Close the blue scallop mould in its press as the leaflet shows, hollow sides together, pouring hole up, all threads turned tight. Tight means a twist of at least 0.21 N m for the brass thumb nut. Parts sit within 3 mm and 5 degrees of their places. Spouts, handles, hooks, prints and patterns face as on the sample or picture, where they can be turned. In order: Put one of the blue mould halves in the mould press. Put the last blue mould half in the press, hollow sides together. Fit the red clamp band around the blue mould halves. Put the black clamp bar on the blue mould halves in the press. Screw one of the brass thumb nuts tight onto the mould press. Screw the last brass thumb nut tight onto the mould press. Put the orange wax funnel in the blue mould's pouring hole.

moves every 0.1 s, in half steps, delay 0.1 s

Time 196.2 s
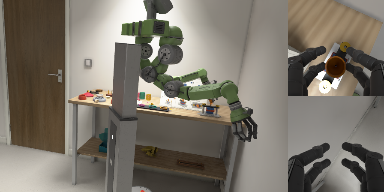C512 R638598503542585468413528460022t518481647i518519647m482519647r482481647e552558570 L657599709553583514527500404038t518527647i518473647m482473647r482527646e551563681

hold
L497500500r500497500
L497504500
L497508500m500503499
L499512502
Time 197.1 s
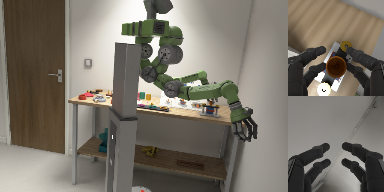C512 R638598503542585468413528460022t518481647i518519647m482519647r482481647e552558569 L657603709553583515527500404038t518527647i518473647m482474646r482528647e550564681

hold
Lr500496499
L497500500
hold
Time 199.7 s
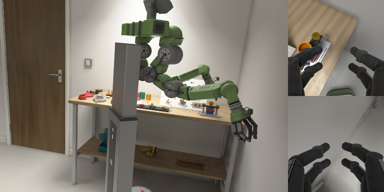C512 R638598503542585468413528460022t518481647i518519647m482519647r482481647e552558569 L652588681553583515527500404053t518535647i518465647m482465646r482534646e546562670

L491492468
L496494485
hold
L496500502
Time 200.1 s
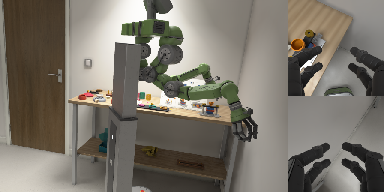C512 R638598503542585468413528460022t518481647i518519647m482519647r482481647e552558569 L651586675553583515527500404053t518535647i518465647m482465646r482534646e545562667

hold
hold
hold
hold
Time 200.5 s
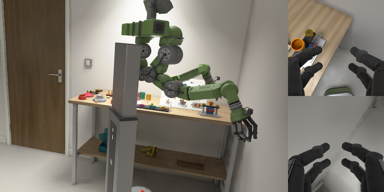C512 R638598503542585468413528460022t518481647i518519647m482519647r482481647e552558569 L651587675553583515527500404053t518535647i518465647m482465646r482534646e545562667

hold
hold
hold
hold
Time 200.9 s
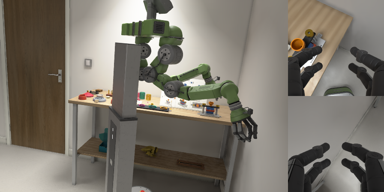C512 R638598503542585468413528460022t518481647i518519647m482519647r482481647e552558569 L650587675553583515527500404053t518535647i518465647m482465646r482534646e545562667

done
